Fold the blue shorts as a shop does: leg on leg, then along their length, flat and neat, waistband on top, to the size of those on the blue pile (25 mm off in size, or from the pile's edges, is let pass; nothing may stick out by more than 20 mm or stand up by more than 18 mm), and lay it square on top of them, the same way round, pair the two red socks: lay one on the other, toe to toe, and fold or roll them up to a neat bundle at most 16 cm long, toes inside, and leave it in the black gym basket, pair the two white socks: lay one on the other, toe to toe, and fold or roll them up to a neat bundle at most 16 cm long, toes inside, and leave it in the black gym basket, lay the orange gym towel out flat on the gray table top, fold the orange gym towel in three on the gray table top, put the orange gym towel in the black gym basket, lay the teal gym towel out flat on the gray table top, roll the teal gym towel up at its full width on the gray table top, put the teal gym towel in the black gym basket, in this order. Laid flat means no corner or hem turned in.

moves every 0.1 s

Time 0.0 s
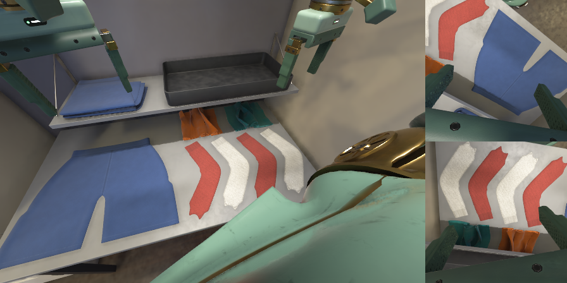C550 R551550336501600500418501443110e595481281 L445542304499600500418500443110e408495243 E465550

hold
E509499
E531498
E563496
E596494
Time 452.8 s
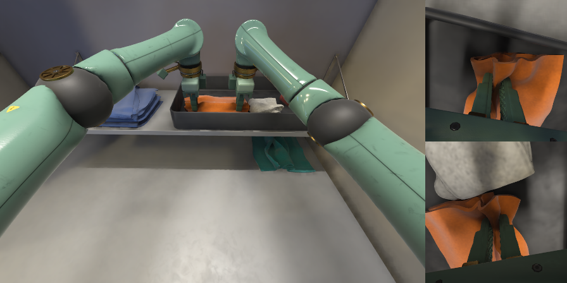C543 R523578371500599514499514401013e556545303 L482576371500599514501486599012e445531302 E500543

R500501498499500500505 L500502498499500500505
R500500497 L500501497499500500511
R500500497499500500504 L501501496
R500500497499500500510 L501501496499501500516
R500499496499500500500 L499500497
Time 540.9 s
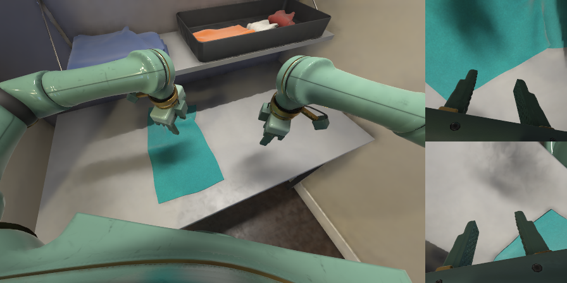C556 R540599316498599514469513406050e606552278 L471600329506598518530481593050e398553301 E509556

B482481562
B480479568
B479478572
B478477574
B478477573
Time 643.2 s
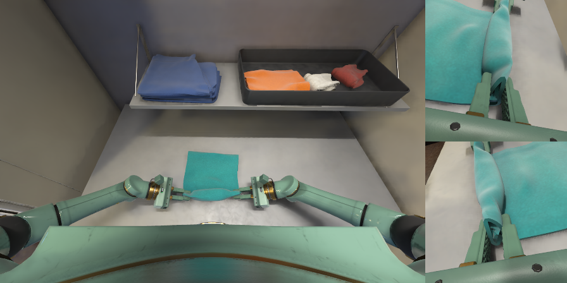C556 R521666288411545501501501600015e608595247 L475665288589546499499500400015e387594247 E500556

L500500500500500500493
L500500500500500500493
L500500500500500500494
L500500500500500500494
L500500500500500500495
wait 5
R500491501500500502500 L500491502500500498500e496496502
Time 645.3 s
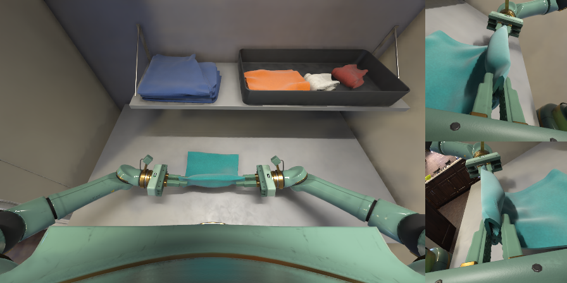C556 R521644295401517500506533594014e610593247 L475643297599517499504468405010e386592249 E500556

R500488506484502504500 L500487508483497497500
R501489506483502503500 L499488507483498498500
R501489506483502503500 L499490506483498498500
R501490506484502503500 L499491506484498498500
R500492506484502502500 L499492505484498498500
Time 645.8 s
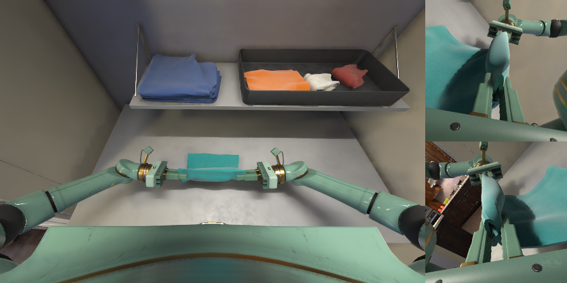C556 R521639298401512499507560579013e611591251 L475637301599512498506440420010e385590252 E500556

R500493505485502502500 L499493504485498498500
R501494504486502502500 L499495504486498498500
R501497503488502502500 L499497504487499498500
R501498504489501502500 L500497503488499498500
R501498504490501502500 L500498502490498499500
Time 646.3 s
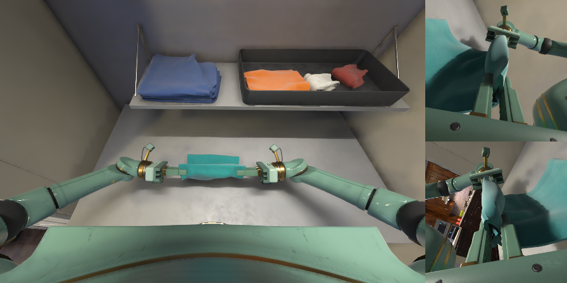C556 R521636301400508499506578562013e611590253 L475635303600508499506422438010e385590254 E500556

R501498502492501501500 L499499502492499499500
R500499500495501501500
R501500500
hold
hold
hold
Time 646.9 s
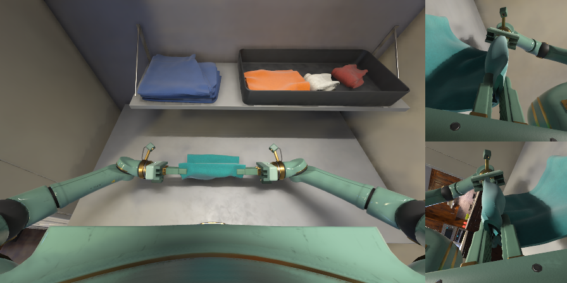C556 R521636301400507500506582558013e610590254 L475635303600507499505419442010e386590255 E500556

R501499502492502500500 L499499501491499500500
R501498504484503500500 L500498503483498500500
R501498504481502500500 L500498504482498500500
R501497504481501500500 L499498503482498500500
R501497504482501500500 L499497504481498500500
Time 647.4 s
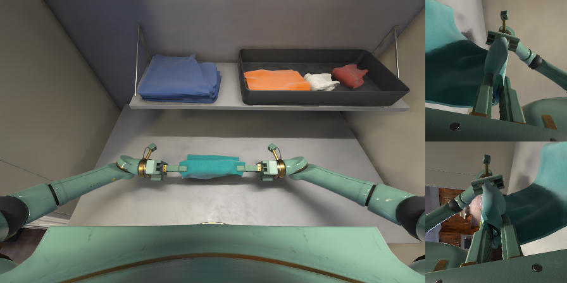C556 R521635303400507501507595531013e611589256 L475634305600507500506405469010e386589256 E500556

R500498503482502500500 L499497504481499500500e498494508
R500497504481502500500 L499497503481499500500
R500497504481501500500 L500497504482499501500
R501497504482501500500 L500497504482499501500
R501497504482502500500 L499498504481499500500
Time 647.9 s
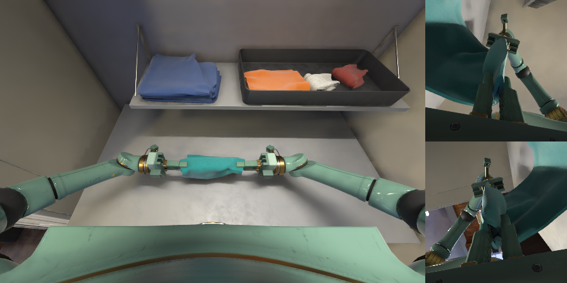C556 R521633305400508501508600496013e611587258 L475632307600507499507400504010e385586260 E500556

R500497504481502500500 L499498504481498500500
R500497504481501500500 L500497504482498500500
R501498504482501501500 L500497504482499500500
R501497504482501501500 L499497504481499500500
R500497504481501500500 L499497504481499500500
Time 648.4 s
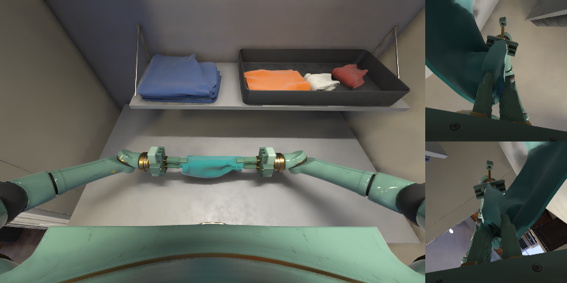C556 R520632308400507500507592461013e611585261 L475631310600507499507408539010e385585263 E500556

R500497504482502500500 L499497503482499501500
R501498503482502500500 L500497504482499501500
R501497504482501500500 L500497504482499500500
R501497505482501500500e500493509 L500497504482499500500
R500497504481501500500 L499497504481498500500
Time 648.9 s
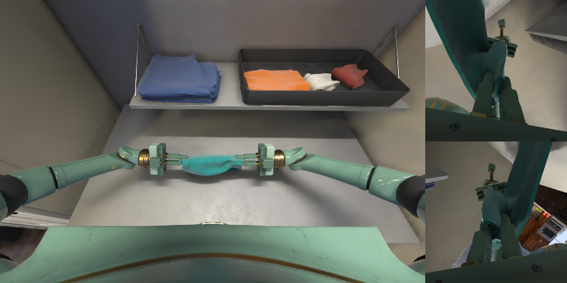C556 R521631310400508500505573432012e611583265 L475629312600507499506427568010e385583266 E500556

R500497503481501500500 L499497503481498500500
R500497503482501500500 L499497504482499500500
R501497504482502500500 L500497504482499501500
R501497504482502501500 L500497504482499501500
R501496504482501501500 L499497504482499500500
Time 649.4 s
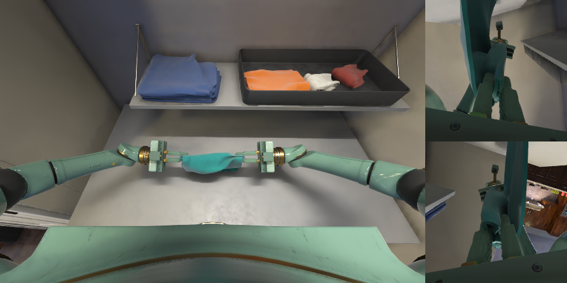C556 R521629312400507500503545411012e611581268 L475628314600508499504455589010e385580268 E500556

R500497504482501500500 L499497504482499500500
R500497504481501500500 L500497504481499500500
R501497504481501500500 L500497504481498500500e500493507
R501497504482501500500 L500497504482498500500
R500497504482502500500 L499497504482499500500
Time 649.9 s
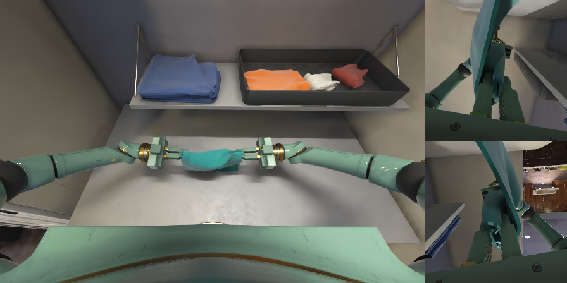C556 R521628315400507500501512401012e610578271 L475627317600507499501488599010e386578272 E500556

R500497503482502500500 L499497503481499500500
R501497503482501500500 L500497503481499501500
R501497503481501501500 L500497503482499501500
R500497502481501501500 L499497503482499500500
R500497502482501500500 L499498502481499500500
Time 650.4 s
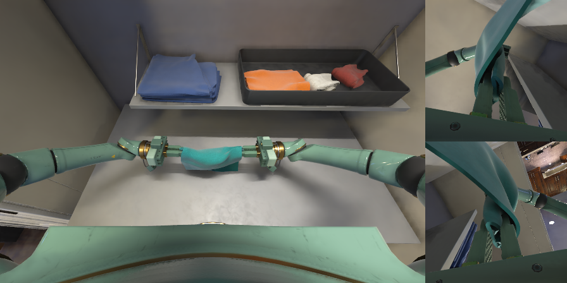C556 R520626317400507500498476403012e610576273 L475625318600507499499524597010e386575274 E500556

R501497502482501500500 L500498501481499500500
R501497502482501500500 L500497501482499500500
R501498502482501500500 L499498502482499500500
R500499502481502500500 L499498502482499500500
R500499502482502500500 L500498502482499500500
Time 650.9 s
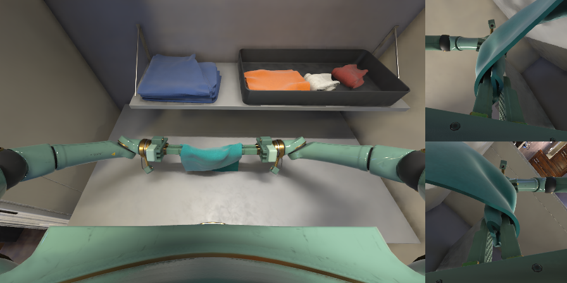C556 R520625318400507500496444417012e610574276 L475624320600507499497556583010e387573277 E500556

R501498501482501500500e499493506 L500498502482499501500
R501498501481501500500 L499498501481499501500
R500498502482501500500 L499498501481498500500
R500498502482501501500 L500498502482498500500
R500498502482501501500 L500498502482499500500
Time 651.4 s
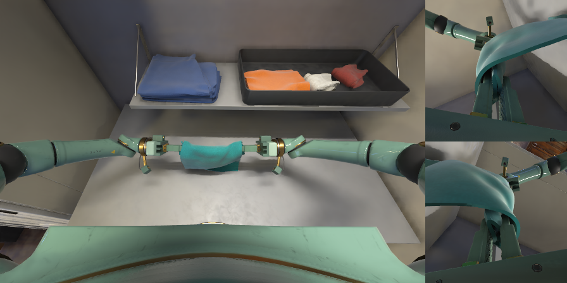C556 R521625319400506500495419441011e609571278 L475624321600507499495581559010e387571279 E500556

R500498502482501500500 L500499502481499500500
R501498502482501500500 L500498502482499500500
R501498501481501500500 L500498502482499500500
R500498501481502500500 L499498501482499500500
R500498502482502500500 L499498502482499500500
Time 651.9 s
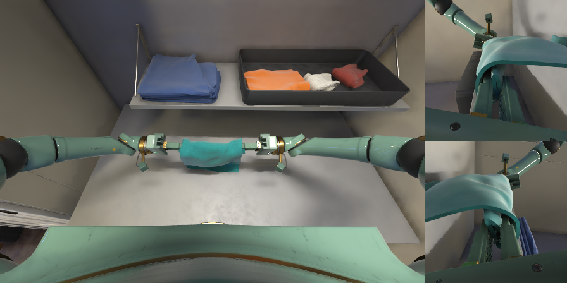C556 R521624320400507501493404474011e608569281 L475623322600507499494596527010e388569281 E500556

R500498502482501501500 L500498502481499500500
R500498502482501501500 L500498502481499500500
R500498502482501500500 L500498502482499500500e503493507
R500498501482501500500 L500498501482499500500
R500498501482501500500 L500498501482499500500
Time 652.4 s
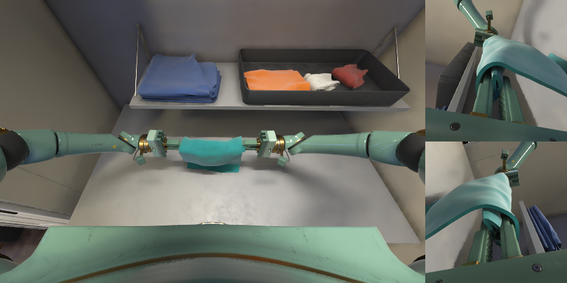C556 R521623321400506501494401508011e607567283 L475622323600506499494599492010e390566284 E500556

R500498501482501500500 L500498501482499500500
R500497502482501501500 L500498502481499501500
R500498502483501501500 L500498502482499501500
R500499501489501500500 L500499501490499500500
hold
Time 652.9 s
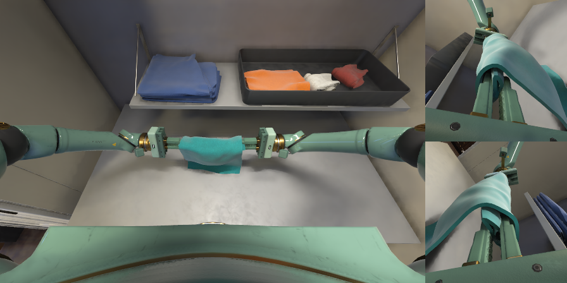C556 R521622322400506501495406535011e606565285 L475621324600507499493594466009e391564286 E500556

hold
hold
L500499499499500500500
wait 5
R501499500497500500500 L500499500497500500500
R501498500494500500500 L500499500494500500500
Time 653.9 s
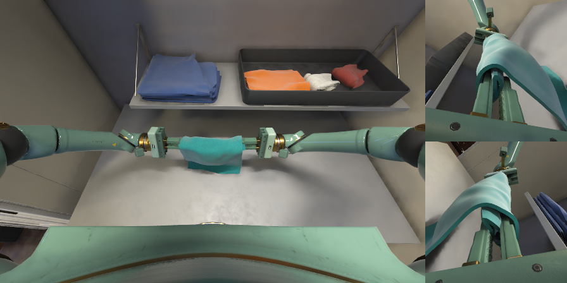C556 R521622322400506501494407536011e606565285 L475621324600507499493593464009e391564286 E500556

R500498499493501500500 L500498499493500500500
R500498499493501500500e499494503 L499497499493499500500
R500498499492500500490 L499497499492499500500
R500498499491500500500 L500498499491499500500
R500498498490501500500 L500499499490500500500
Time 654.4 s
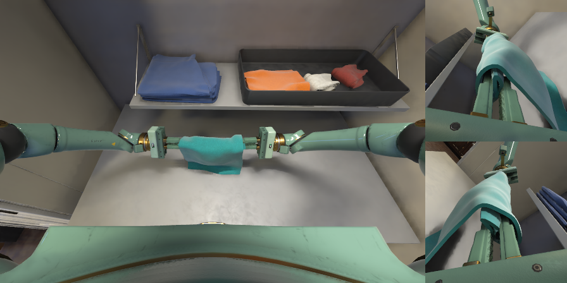C556 R521622322400507501495413549010e606563286 L475620324600507499494587451009e391563286 E500556

R500498498490501500500 L500499499489500500500
R500499498489501500500 L500499499489499500500
R500499498488500500500 L500499498489499500500
R500499498488500500500 L500499498488499500500
R500500497488501500500 L500499497488499500500
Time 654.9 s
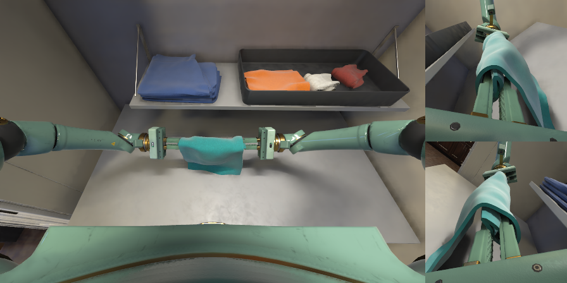C556 R521621321400507501495425566010e605561287 L475620323600507499494574434009e391561287 E500556

R501500496488501500500 L500500496488499500500
R501501496487501500500 L500501495487499500500
R500502494486501500500 L500502494486500500500
R500503492486501500500 L499503492486499500500
R500505490486501500500 L500504490486499500500
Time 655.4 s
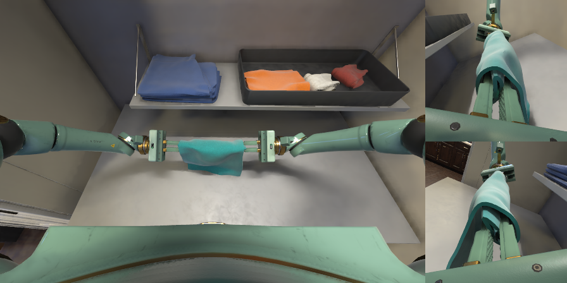C556 R521622319400507501497444583010e606560287 L475621320600507499496556417009e391560287 E500556

R500506488486501500500 L500505488486499500500
R500508487488501500500 L500508487488499501500
R500511485489501500500 L499511486489500501500
R500517483490501499500 L499516484490500501500
R500522481491501498500 L500522481491499502500
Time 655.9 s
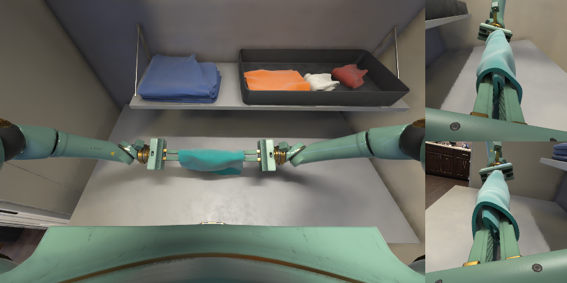C556 R520628311400508501498463593010e606562286 L475627313600508499496536407009e391563286 E500556

R500526479491500498500 L500526479491499502500
R500527479491500499500 L499527478491499502500
R500525480492501498500 L499525479492499503500
R500523481493501496500 L500523480493499504500
R501522481493501495500 L500522481494499505500
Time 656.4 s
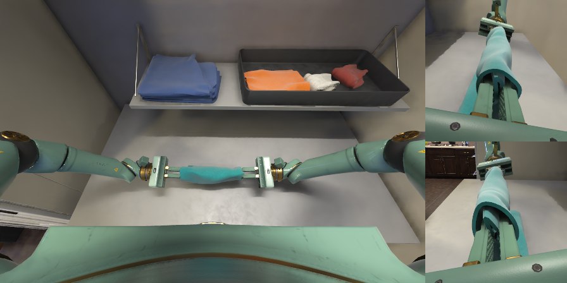C556 R520642300401513501498478598010e603570284 L475641302599512499497521402009e392570284 E500556

R501522481493501495500 L500522482494499505500
R500521483494501495500 L500521483494499505500
R500520485495501494500 L499519485494499506500
R500518486495501494500 L499518486495499506500
R500516488495501494500 L500517487496499507500
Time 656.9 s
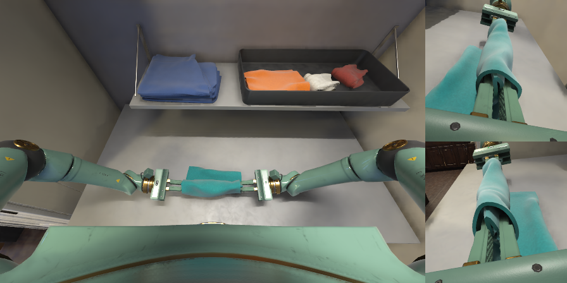C556 R520653291403522501498488599010e602575282 L475652293598522500497511401009e393575282 E500556

R500515489495501493500 L500515489496499508500
R500514490495501492500 L500513490496499508500
R500513492496502492500 L500512492496499508500
R500511493497501492500 L500511493496499507500
R501509494497501493500 L499510494497500507500
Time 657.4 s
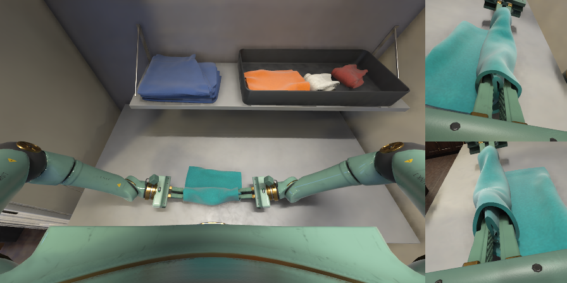C556 R520661286407536501499496600010e602576281 L475660288594535500498503400009e393575281 E500556

R501508495497501494500 L499508494497500506500
R500505496 L500504497
hold
hold
hold
R501499500500500500510 L500500499
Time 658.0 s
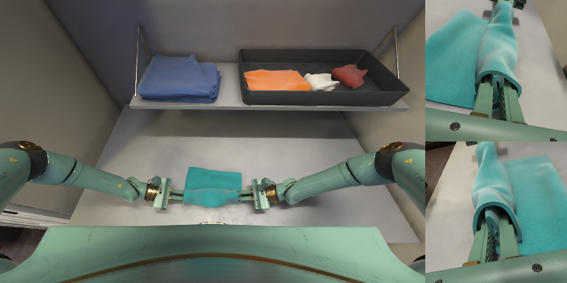C556 R520663285409541501500498600010e602576281 L475662287592540499498501400009e394575282 E500556

R501499500500500500507
hold
R500500500
hold
hold
R502500500
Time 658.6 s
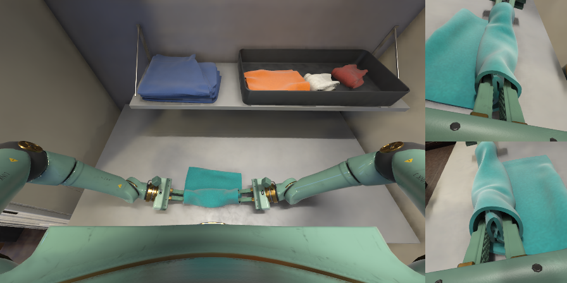C556 R520663285409541501500498600018e602576281 L475662287592540499498501400009e394575282 E500556

R505500500501500500500
R509500500502499500500
R512499499502499500500 L500500500500500501500
R513498499503499500500 L499500500
R514498499503499500500
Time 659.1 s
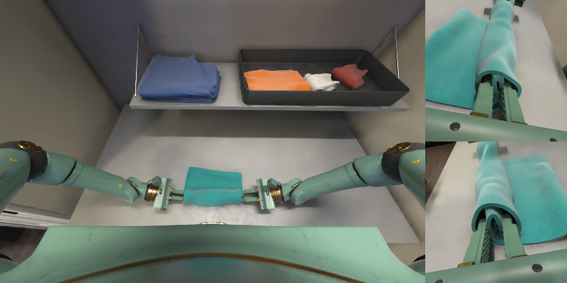C556 R526663285409541501498494600017e604575280 L475662287591541499498501400009e394575282 E500556

R515496500504498500500
R515494500506497500500
R514491500508496500500
R513488500510495500500
R512485500513494500500
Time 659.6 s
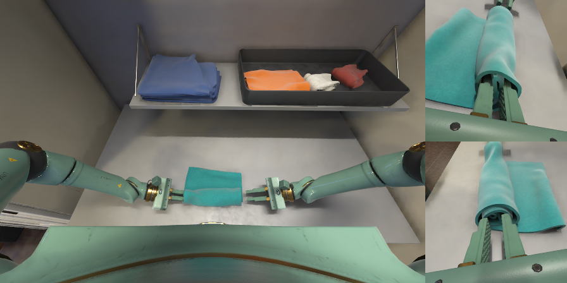C556 R534658285409541501491479597017e610570278 L475662287591541499498501400009e394575282 E500556

R509484500515493500500
R505488499512495500500
R502494499506497500500
hold
hold
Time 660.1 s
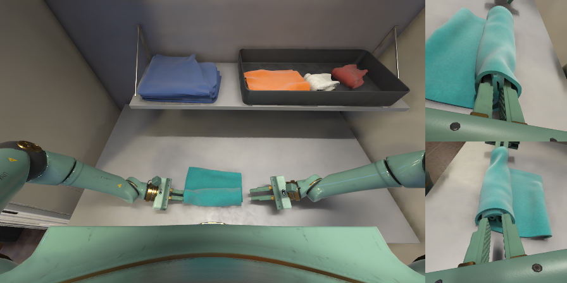C556 R536654285409541501485465593017e614566276 L475662287591541499498501400009e394575282 E500556

hold
R500500500518492500500e506505490
R500500500537484500500
R501500500543481499500
R501499500543480499500
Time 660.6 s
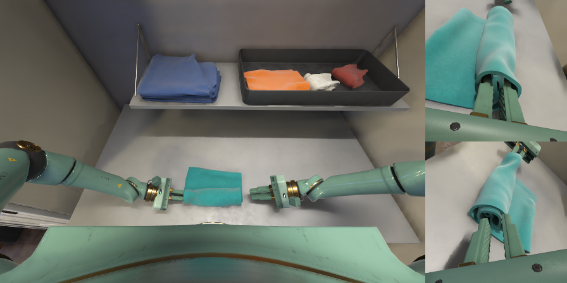C556 R536654285409541501467424556017e617568271 L475662287591541499498501400009e393575282 E500556

R500499500544480500500
R500500500543481500500
R500500499543481499500
R500500500543481499500
R500499500543480499500
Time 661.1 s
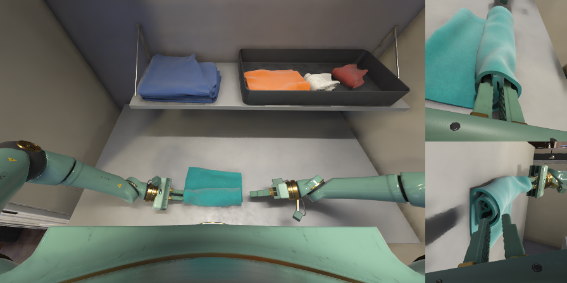C556 R536654285409541500461413469017e620571264 L475662287591541499498501400009e393575282 E500556

R500499500544480499508
R500500500544481500500
R500500499543481500507
R500500499543480499500
R500499500544480499507
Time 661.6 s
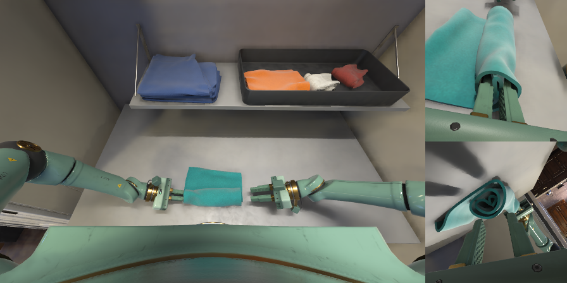C556 R536654285409541500487471405037e621574258 L475662287591541499498501400009e393575282 E500556

R500499500543481499500
R500500500543481499506
R500500500543481500500
R500500500544480500506
R500500500544480499500
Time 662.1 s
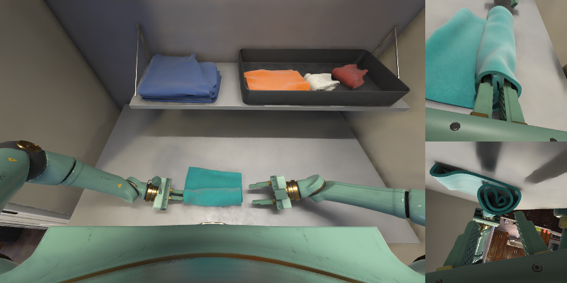C556 R536654285409541500523551417050e621577253 L475662287591541499498501400009e393575282 E500556

R500499500543481499507
R500499500543481500500
R500500500544481500506
R500500500544481499500
R500499499543481499506
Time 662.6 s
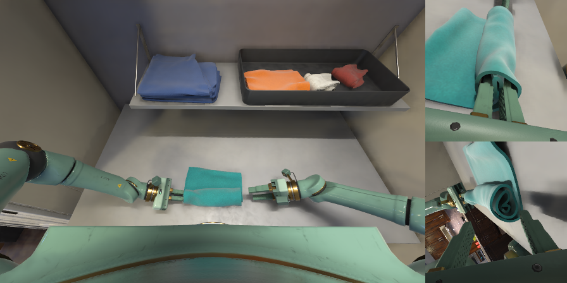C556 R536654285409541501541591494068e621580248 L475662287591541499498501400009e393575282 E500556

R500499499543481499500
R500500500544480499507e499503495
R500500500543480500500
R500500500544481500506
R500499500544481499500
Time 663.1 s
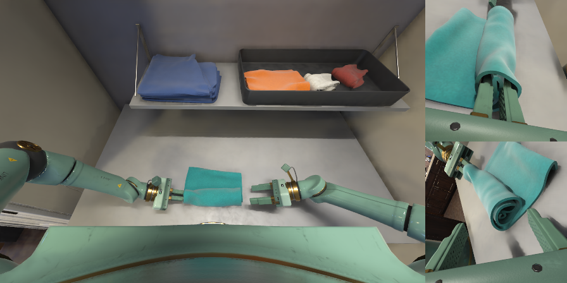C556 R536654285409541501527559576082e620583244 L475662287591541499498501400009e394575282 E500556

R500499500543481499506
R500500500543480499500
R500500499540482499500
R500500500525489500500
R499499500508496500500
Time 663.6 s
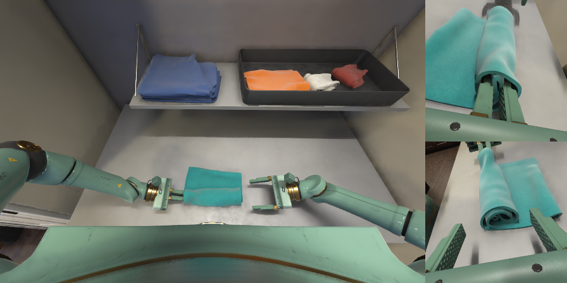C556 R536654285409541501501500600088e619585241 L475662287591541499498501400009e394575282 E500556

hold
R500500500
hold
R497502500
R493505500
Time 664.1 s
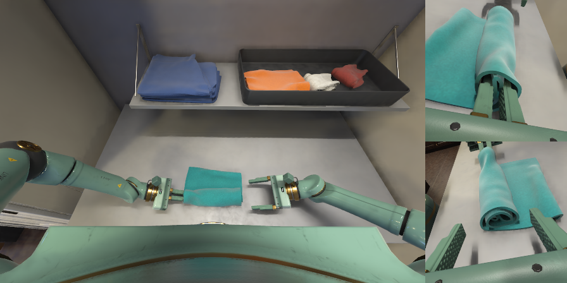C556 R535655285409541500500500600088e619586241 L475662287591541499498501400009e393575282 E500556

R490507500
R489508500
R487509500500501500500
R486509500
R486510500
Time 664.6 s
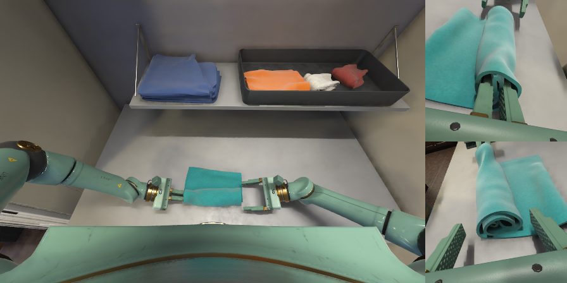C556 R528660285409541501501500600088e614591242 L475662287591541499498501400009e394575282 E500556

R486510501500500500500
R487509500
R488508500
R490507500
R492505499
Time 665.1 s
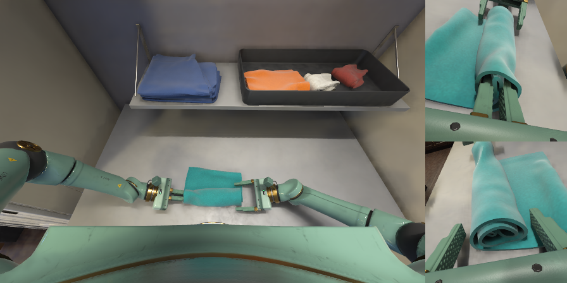C556 R521665285409541501501500600088e609595244 L475662287591541499498501400009e394575282 E500556

hold
R499501500
hold
hold
R500499499500500500490
R500499499500500500480
